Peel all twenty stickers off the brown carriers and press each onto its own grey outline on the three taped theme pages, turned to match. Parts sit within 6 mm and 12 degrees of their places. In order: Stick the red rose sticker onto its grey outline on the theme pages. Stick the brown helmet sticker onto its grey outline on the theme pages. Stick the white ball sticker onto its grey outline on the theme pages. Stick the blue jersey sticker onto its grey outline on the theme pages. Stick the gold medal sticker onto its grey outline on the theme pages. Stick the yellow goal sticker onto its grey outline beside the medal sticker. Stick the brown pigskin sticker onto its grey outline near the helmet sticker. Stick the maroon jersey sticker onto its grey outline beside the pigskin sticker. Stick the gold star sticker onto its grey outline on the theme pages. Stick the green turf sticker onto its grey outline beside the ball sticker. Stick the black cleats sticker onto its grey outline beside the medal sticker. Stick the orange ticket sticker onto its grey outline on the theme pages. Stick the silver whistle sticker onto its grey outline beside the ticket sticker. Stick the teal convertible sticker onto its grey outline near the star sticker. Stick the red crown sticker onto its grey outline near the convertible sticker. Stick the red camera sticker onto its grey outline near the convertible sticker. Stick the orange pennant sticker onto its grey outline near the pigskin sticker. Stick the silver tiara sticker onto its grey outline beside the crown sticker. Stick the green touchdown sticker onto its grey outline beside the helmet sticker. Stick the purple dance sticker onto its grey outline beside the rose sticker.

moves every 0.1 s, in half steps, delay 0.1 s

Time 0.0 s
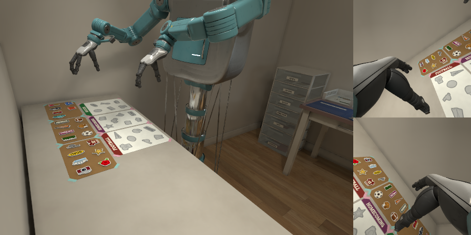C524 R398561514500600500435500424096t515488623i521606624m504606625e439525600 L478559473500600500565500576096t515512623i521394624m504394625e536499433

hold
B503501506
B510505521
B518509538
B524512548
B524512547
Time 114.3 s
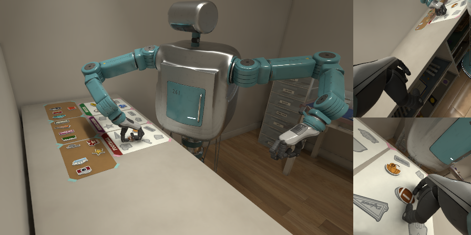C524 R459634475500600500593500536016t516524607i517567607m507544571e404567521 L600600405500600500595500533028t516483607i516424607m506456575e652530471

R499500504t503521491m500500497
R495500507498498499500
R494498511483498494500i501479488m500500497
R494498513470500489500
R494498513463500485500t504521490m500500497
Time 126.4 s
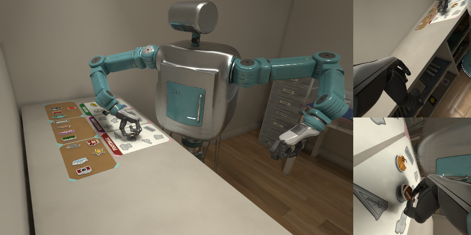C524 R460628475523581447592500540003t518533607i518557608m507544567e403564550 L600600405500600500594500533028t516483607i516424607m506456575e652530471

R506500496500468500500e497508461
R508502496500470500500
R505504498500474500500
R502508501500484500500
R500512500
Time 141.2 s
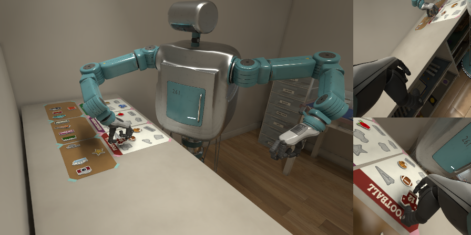C524 R451627462500600500578500562027t516518607i516575608m506545563e408565507 L600600405500600500595500533028t516483607i516424607m506456575e652530471

R513506498500502500500
hold
hold
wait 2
R500508500498502499500
R499518502498504499500
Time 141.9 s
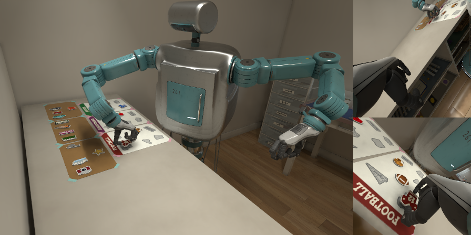C524 R455629462500600500579500561027t516518607i516575608m506545563e409566505 L600600405500600500594500533028t516483607i516424607m506456575e652530471

R499520502501504498500
R498520499501504498500
R501516498500502500500
R500512500
hold
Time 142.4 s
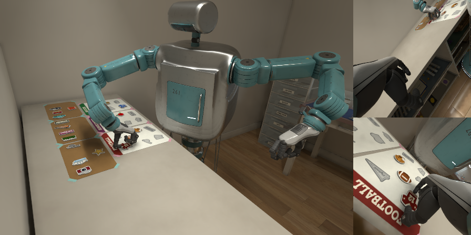C524 R455633462501600500581500559027t516518607i516575608m506545563e409569506 L600600405500600500594500533028t516483607i516424607m506456575e652530471

hold
hold
R502506501t500504499i501494498
R502502501t500500501i500499500
R502500501t500499500i500501500
R502498501t499498500i500502500
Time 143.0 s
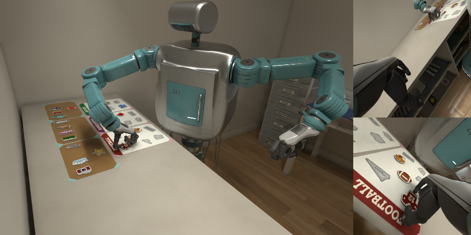C524 R455633462500600499581500559027t517518607i516575608m506545563e409569506 L600600405500600500595500533028t516483607i516424607m506456575e652530471

R500492500t499497501i499503500
R500486500t499496502i499504501m500500501
R494486498i499503502m500499505
R488488492t500499501m500498507e498486495
R471496479m500498508
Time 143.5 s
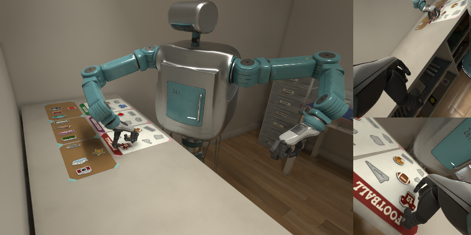C524 R454631461500600500581500559033t515514608i515580610m506544566e409568506 L600600405500600500594500533028t516483607i516424607m506456575e652530471

R457506470m500500506
R468512476i500500499
R488512492m500501502
R500508500
Rm500500501
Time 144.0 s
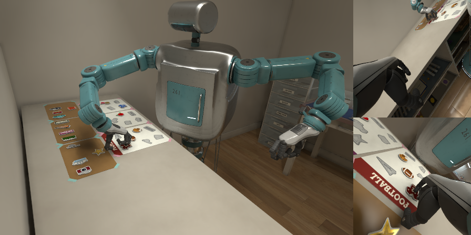C524 R448632457501600500581499559033t516514609i515580609m506544573e410567504 L600600405500600500594500533028t516483607i516424607m506456575e652530471

Ri500500501
hold
R500502500t500501499i500499500
R498492499t500503499i500496499
R496480499499504502500t500506499i501493498m500500497
R487478494500518500500t500509499i501491498
R475482487500536500500t500499499i500502499m500500501
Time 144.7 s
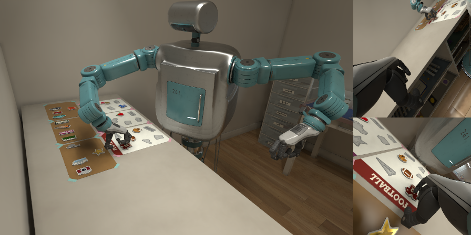C524 R447630456500600500581500558028t516517608i516576608m506544573e409566504 L600600405500600500595500533028t516483607i516424607m506456575e652530471

R461486478500558500500i499505500
R450488472500572500500e479488543
R447492471500578500500e480488546
R447498471500578500500e484492545
R455504476500568500500e489496538
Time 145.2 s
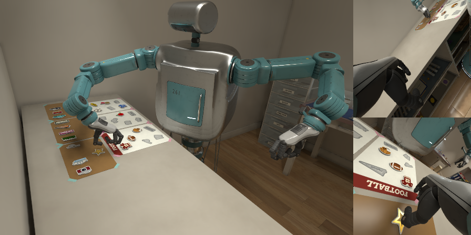C524 R437626451500600500600500508030t516516607i516578607m506544574e405564513 L600600405500600500594500533028t516483607i516424607m506456575e652530471

R465506479498554499500
R476508485498536499500
R484506492500522500500
R492504497499510502500
hold
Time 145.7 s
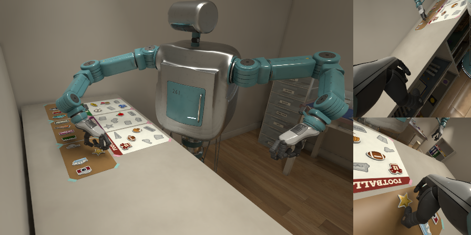C524 R428628446500600500593500464030t516516607i516578607m506544574e403564520 L600600405500600500594500533028t516483607i516424607m506456575e652530471

hold
R500500500
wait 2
R502510501
R502520501503500499500
R502524501
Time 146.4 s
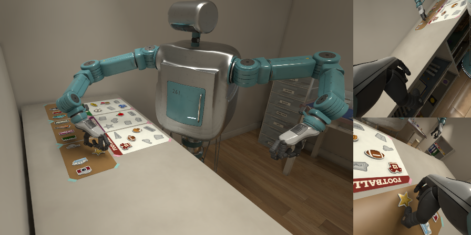C524 R428629446500600499593500463030t516516607i516578607m506544574e403564520 L600600405500600500594500533028t516483607i516424607m506456575e652530471

R500522500
R500518500
R500512500
hold
hold
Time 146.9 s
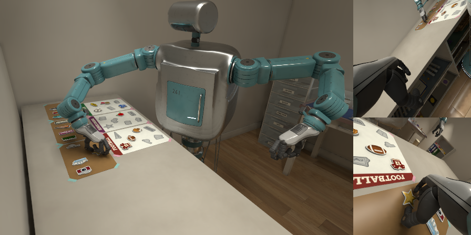C524 R428634446500600501593500462030t516516607i516578607m506544574e404566519 L600600405500600500595500533028t516483607i516424607m506456575e652530471

Rt500502500i500497501
Rt501505500i501495501
hold
R500502500t501505500i501495500
Ri500495500
Ri500495500
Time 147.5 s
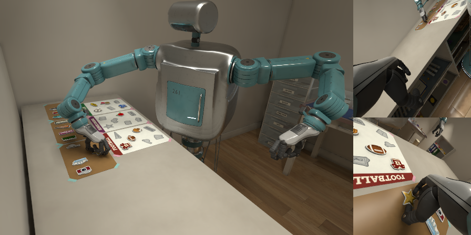C524 R428634446500600501593500462022t517521607i517573608m506544574e404566519 L600600405500600500594500533028t516483607i516424607m506456575e652530471

Rt499497500i500495500
Ri501495500
Rt500500499i500499500
Rt501505499i501498499m500500499
Rt501508498i501495497m500500497
Rt501507498i501494497
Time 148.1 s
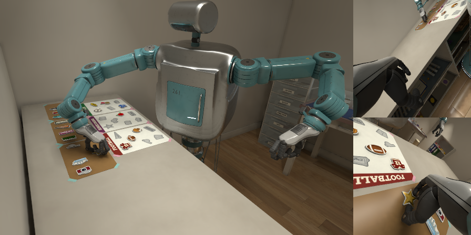C524 R428634446500600501593500462019t516521606i517568608m506544574e404566519 L600600405500600500594500533028t516483607i516424607m506456575e652530471

Rt501507498i501492497m500500497
R502500501t500507498m500500497
R502498501m500500497
R502494501m500500497
R502490501t501508497i502491497m500500497
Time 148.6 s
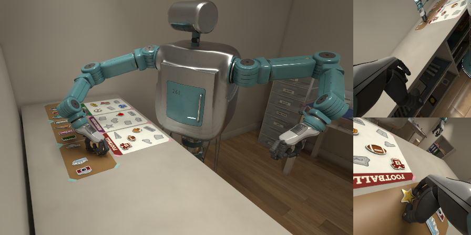C524 R428634446500600501593500462016t517524606i517566607m506544569e404566519 L600600405500600500594500533028t516483607i516424607m506456575e652530471

R500486500t500506498i501494498m500500497
R501482504t500503499i501496499m500500497
R498480523m500500497
R494480549m500501498
R491480575500502500500
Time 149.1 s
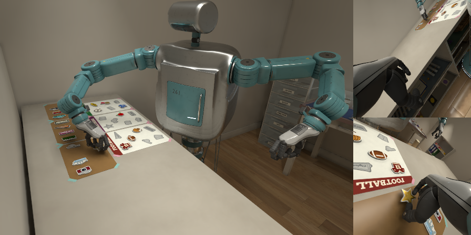C524 R428629449500600500593500463015t517525607i518567608m506544564e403565522 L600600405500600500594500533028t516483607i516424607m506456575e652530471

R488480595500504500500e485468597
R489486604500506500500i500495498e492464603
R489490604501506498500t500504498i501494498
R489496604501504498500t500505498i501493497m500500499
R490500602501504498500i501492497
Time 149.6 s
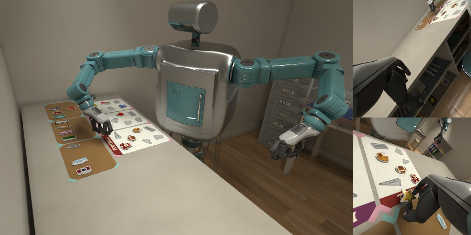C524 R425625475500600500591500458016t517525607i518567608m506545563e400557547 L600600405500600500594500533028t516483607i516424607m506456575e652530471

R489506604500504500500t499506497i501491496
R488508602502504501500t500507497
R489512587
R491512567501502498500
R494512547t499504498i501494498
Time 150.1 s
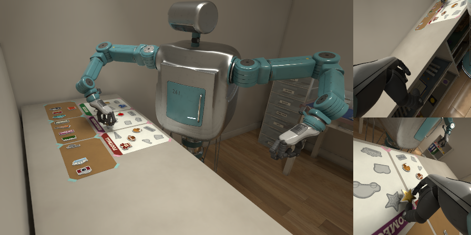C524 R422627501500600500590500455016t517525607i517567608m506545563e406547569 L600600405500600500594500533028t516483607i516424607m506456575e652530471

R498510529500502500500t499502498i501495498
R498506512
R499502504m500500501
hold
hold
hold
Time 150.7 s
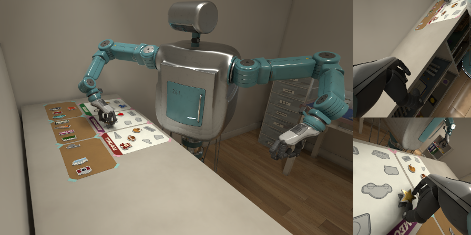C524 R421629506500600500589500454016t517525607i517567608m506545563e409544574 L600600405500600500594500533028t516483607i516424607m506456575e652530471

R499508497502490501500
R498516495502480501500
R498520493500482500500
R499520496500488500500
R500516500500494500500
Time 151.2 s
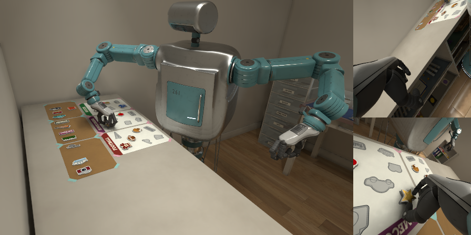C524 R421632505500600500593500464016t517525607i517567608m506545564e407547570 L600600405500600500595500533028t516483607i516424607m506456575e652530471

R500512500
hold
Rt499503498i501494498
Rt499504498i501493498
Rt499505498m500500499
Rt499504498i501494498
Rt500501499i501498499m501500500
R500502500t500499500i500501500m500500501
R500500500t500498500
R500498500t499497500i499502500
R500492500t499497500i499503500
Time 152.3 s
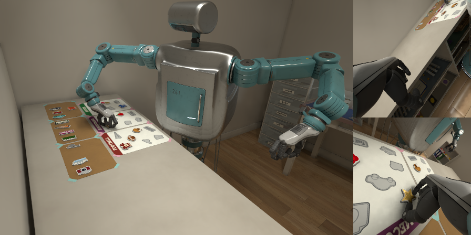C524 R421634505500600500594500466017t517524606i518568607m506545564e406548569 L600600405500600500595500533028t516483607i516424607m506456575e652530471

R498486499t499495500i499507500m500500501
R495486502t499495500i499507500m500499505
R491488507m500498507
R476496521i500503500m500499507
R464506532m500500505
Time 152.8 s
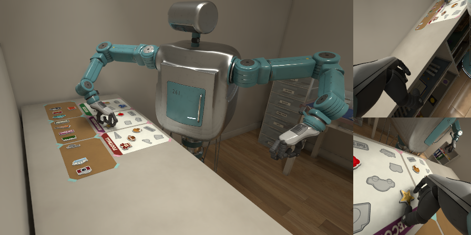C524 R420631506500600500594500466026t516518606i516576607m506544568e407547570 L600600405500600500594500533028t516483607i516424607m506456575e652530471

R473512522t500499500m500500503
R491514507m500500502
hold
R500504500
hold
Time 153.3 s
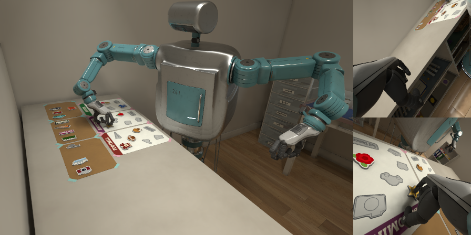C524 R415633510500600500594500466028t516517606i517577606m506543574e407546571 L600600405500600500594500533028t516483607i516424607m506456575e652530471

Ri499501501
R500502500t501503500i500498501
R500490500t501501500i500500501
R497478497t500504499i500497500m500500499
R484474480500508500500t500507499i501493499m500500497
R468476459500518500500t500509498i501491497
R451478434500528500500t500498501i500500501m500500502
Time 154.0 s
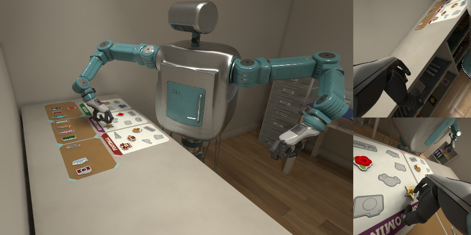C524 R412628508500600500593500462020t516523606i517572607m506543572e407546571 L600600405500600500595500533028t516483607i516424607m506456575e652530471

R438480417500534500500t500499500i500499500m500500502
R432484411500536500500t500496501i499504502m500500503
R432492411500538500500m500500501e480522442
R432500411499538502500
R434504411499536502500
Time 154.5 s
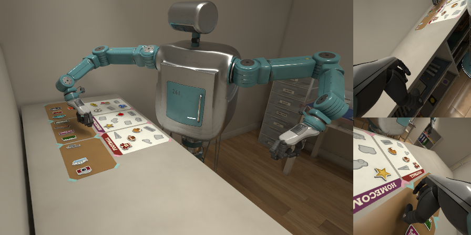C524 R397625488501600501578500437021t516522606i517572607m506543574e403551560 L600600405500600500594500533028t516483607i516424607m506456575e652530471

R443510425499532502500
R455514442499526502500
R468514459499518502500
R481512474499510502500
R491508488
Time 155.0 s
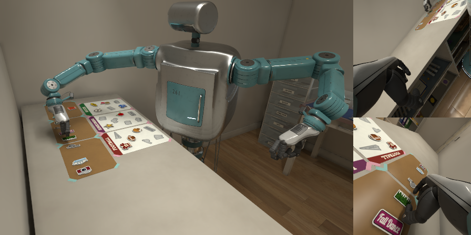C524 R384627469501600501559500419021t516521606i517573608m506543574e400557544 L600600405500600500594500533028t516483607i516424607m506456575e652530471

hold
hold
R500500500500500500500
hold
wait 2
Re503508503
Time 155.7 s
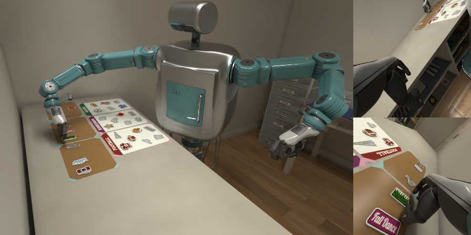C524 R382628468500600500557500418021t516521606i517573608m506543574e400558543 L600600405500600500594500533028t516483607i516424607m506456575e652530471

Re505518504
Re507526505
Re507528505
Re508528503
Re509530503
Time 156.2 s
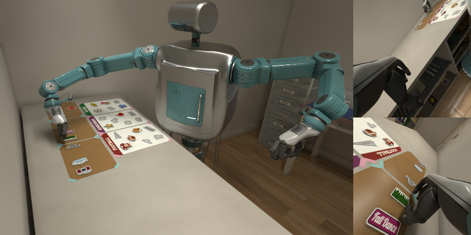C524 R382628468500600500557500418021t516521606i517573608m506543574e401563544 L600600405500600500595500533028t516483607i516424607m506456575e652530471

Re510530501
Re511532500
Re513534498
Re515536495
Re515536493
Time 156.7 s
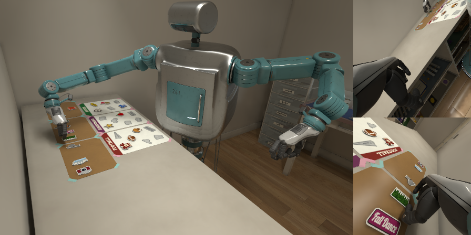C524 R382628468500600500557500418021t516521606i517573608m506543574e404571544 L600600405500600500594500533028t516483607i516424607m506456575e652530471

Re517538489
Re519540488
Re520540484
Re522538480
hold
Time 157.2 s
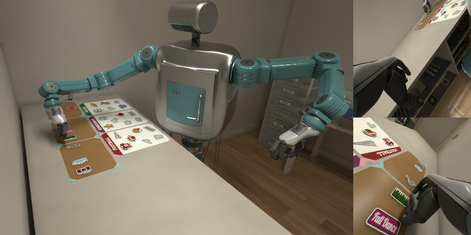C524 R382628468500600500557500418022t516521606i517573608m506543574e409582541 L600600405500600500594500533028t516483607i516424607m506456575e652530471

hold
hold
R500510500
R502520501
R502524501
R500522500
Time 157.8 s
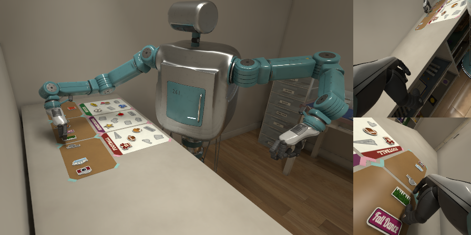C524 R383630468500600500557500418022t516521606i516573608m506543574e411585539 L600600405500600500594500533028t516483607i516424607m506456575e652530471

R500516500
R500512500
hold
hold
R500502500
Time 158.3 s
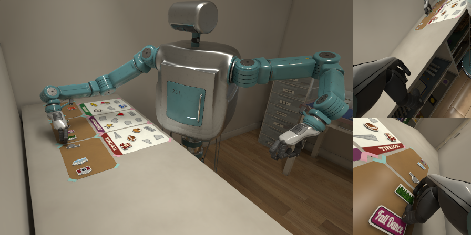C524 R383634468500600500557500418022t516521606i517573607m506543574e412586538 L600600405500600500594500533028t516483607i516424607m506456575e652530471

hold
Rt501503500i501497500
Rt501508500i501492500
Rt501504500i500499500
Rt500504499i500496499m500500498
Rm500500497
Rt500503499m500500497
Rt501505499i501496499m500500497
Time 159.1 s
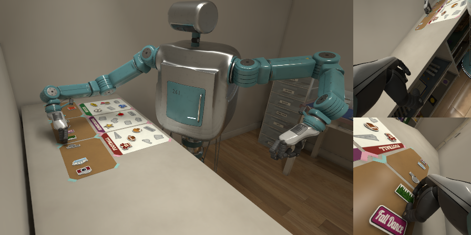C524 R382634468500600500557500418015t517526606i517568607m506543572e412586539 L600600405500600500595500533028t516483607i516424607m506456575e652530471

R501498498t501506499m500500497
R501496498t501507498i501495498m500500497
Rt501508498i501494498
R500494500t501509497i501493498m500501498
R501494498m500501498
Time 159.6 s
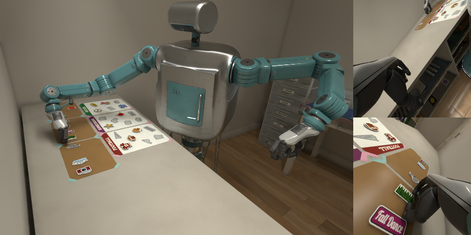C524 R382634468500600500557500418014t517526607i518567607m506543568e412586538 L600600405500600500595500533028t516483607i516424607m506456575e652530471

R499494497t501510496i501492497
Rt501511496i501491496m500500498
R496498499
R496498499t501512496i502490496
R499496497
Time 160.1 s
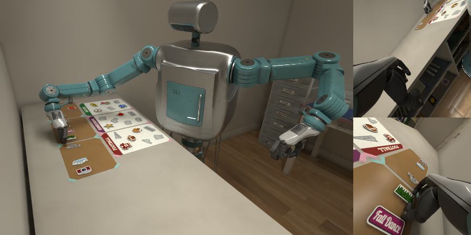C524 R382632468500600500557500418014t517526607i517567608m506544565e411586538 L600600405500600500594500533028t516483607i516424607m506456575e652530471

R498496499t501513495i502488495m500501499
R498494499
R500492500
R500488500t501513494m500500498
R500482500
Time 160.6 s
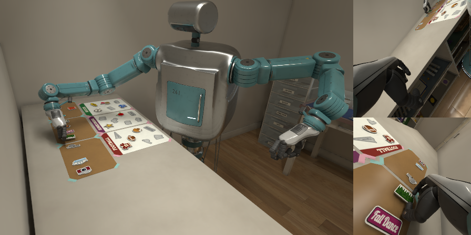C524 R382631467500600500557500418015t517527607i517568608m506545564e411585538 L600600405500600500594500533028t516483607i516424607m506456575e652530471

R501476504500502500500
R505478527500510500500
R511482555500518500500
R517486580500528500500e523502605
R520486594500534500500e536502616
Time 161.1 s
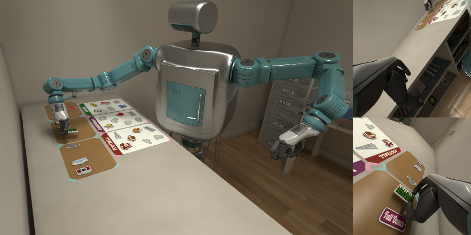C524 R383625475500600500549500413014t518527607i517568608m506545563e411584547 L600600405500600500595500533028t516483607i516424607m506456575e652530471

R522486601500536500500e546498616
R522490601501534498500e559502605
R523494605501536498500e574514591
R523494612501540498500
R522496618501542498500
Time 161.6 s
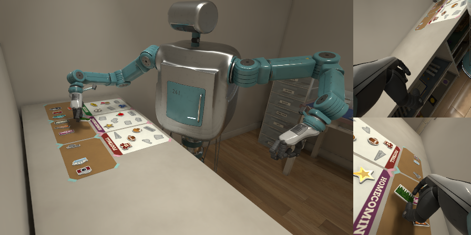C524 R389622502500600500517500401014t518527607i517568608m506545563e425585576 L600600405500600500594500533028t516483607i516424607m506456575e652530471

R522498618503542499500
R524500619503542499500
R524502619503542499500
R524506619501542498500
R525508617500540500500
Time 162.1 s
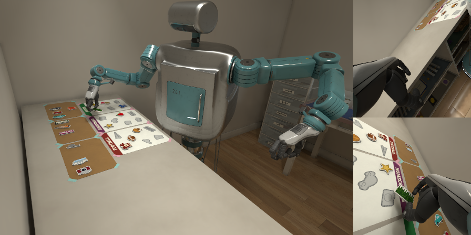C524 R395621534500600500478500402014t518527607i517568608m506545563e454590592 L600600405500600500594500533028t516483607i516424607m506456575e652530471

R525508617500540500500
R523508616503542499500
R522510607503538499500
R519512591501532498500
R514512569500524500500
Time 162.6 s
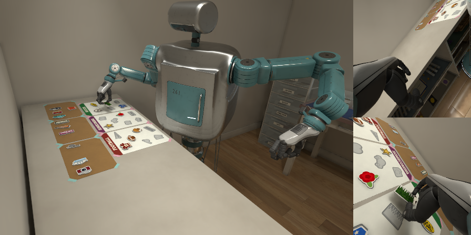C524 R402623564500600500444500417014t518527607i517568608m506545563e480589596 L600600405500600500594500533028t516483607i516424607m506456575e652530471

R508510543502516501500
R504506525502510501500
R502502511
hold
hold
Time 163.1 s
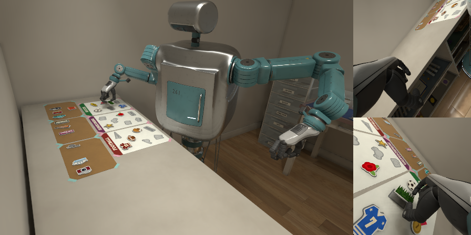C524 R404625573500600500435500424014t518527607i517568608m506545563e487588596 L600600405500600500594500533028t516483607i516424607m506456575e652530471

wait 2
R499512497
R499524497
R499528497499498497500
R501528498
R500524500500500500500
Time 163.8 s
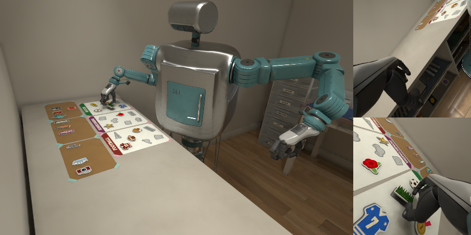C524 R403630573501600500436500423014t518527607i517568608m506545563e486590595 L600600405500600500595500533028t516483607i516424607m506456575e652530471

R500522500
R500518500
R500514500
hold
Rt499513495i502487494
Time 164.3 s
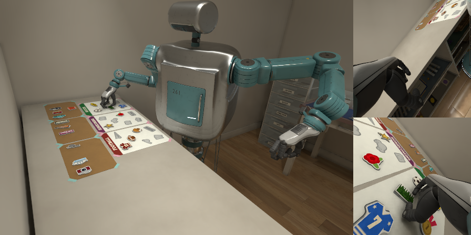C524 R403634573500600500436500423015t518526607i517567608m506545563e487591593 L600600405500600500594500533028t516483607i516424607m506456575e652530471

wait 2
R500504500t500507498i501493498
Rt501500500i500499500
R500502500t500499500i500501500
R500500500t500498500i500502500
R500494500t499497500i499503500
R502486501t499496501i499503500
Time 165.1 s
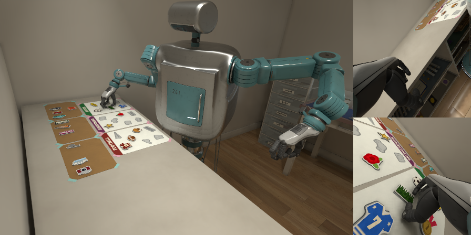C524 R403634573501600500436500423017t518525607i517569608m506545563e487591593 L600600405500600500595500533028t516483607i516424607m506456575e652530471

R503484503t500498500i500503500m500499503
R506486506t500499500m500499506
R519496519
R529506527m500500506e528500493
R521512520m500500506
